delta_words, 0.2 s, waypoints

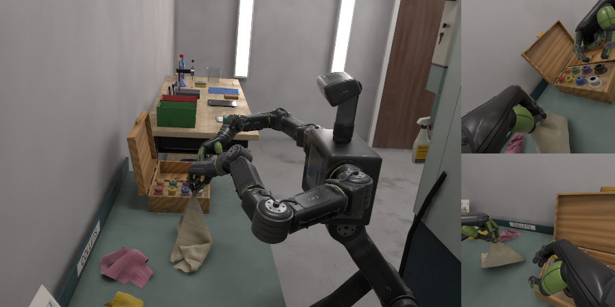R -37 602 1463, 7 74 -66, -99 -4 -16, 26, tips 15 27 125, 23 67 125, 6 67 125, -10 41 66, -22 39 59. L -76 603 1265, -26 95 15, 83 30 -47, 0, tips 14 -43 124, 23 -45 124, 6 -49 126, -10 -43 56, -22 -42 51. Base. Camera 792, 2 35 94, 100 -7 0

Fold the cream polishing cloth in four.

R open 1t500500500i500500500m500500500r500500500l500500500 L left 3 up 40 near 11 tipaway 2 tipleft 2t506469484i495513494m499517489r500500500l500500500 B500500500
